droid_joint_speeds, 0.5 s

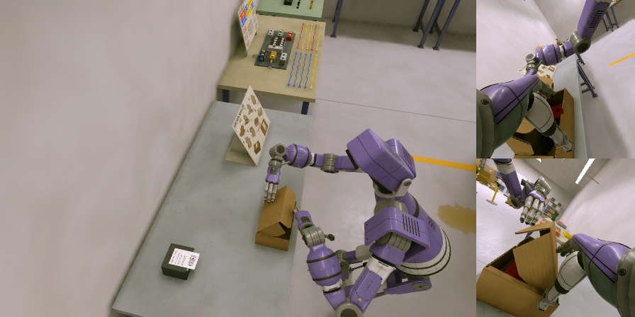R joints 72 29 -25 78 99 -86 -62, 536 -91 904, -5 44 -90, 4 90 44, 96, tips 16 -12 123, 22 106 124, 4 106 126, -13 107 121. L joints 50 47 -24 136 75 -66 -14, 383 59 926, 11 -29 -95, -32 89 -31, 96, tips 15 11 123, 21 -105 124, 4 -105 125, -13 -106 121. Torso joints 385. Base. Camera 472 976 2202, 16 -69 -71, -97 -24 2

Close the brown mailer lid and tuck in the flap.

[-0.06, 0.03, 0.00, 0.09, -0.03, 0.04, 0.00, 0.00, 0.000, 0.000, 0.000, 0.000, 0.000, 0.000, 0.000, 0.000, 0.000, 0.000, 0.000, 0.000, -0.10, -0.02, -0.06, -0.10, -0.06, 0.10, -0.15, 0.00, 0.000, 0.000, 0.000, 0.000, 0.000, 0.000, 0.000, 0.000, 0.000, 0.000, 0.000, 0.000, 0.000, 0.000, 0.000, 0.000]
